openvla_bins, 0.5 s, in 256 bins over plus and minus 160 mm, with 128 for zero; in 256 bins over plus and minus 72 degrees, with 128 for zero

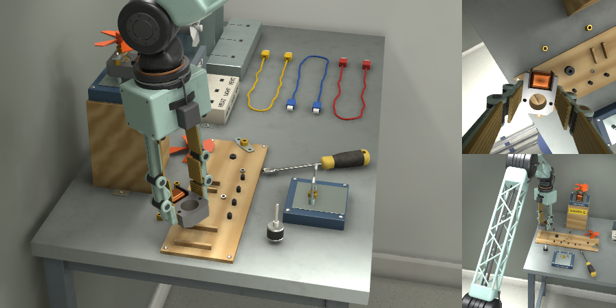R -82 80 1313, 10 84 53, 71 -44 55, 59. Camera 841, 2 -85 -52

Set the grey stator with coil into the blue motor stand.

182 105 140 128 185 167 72
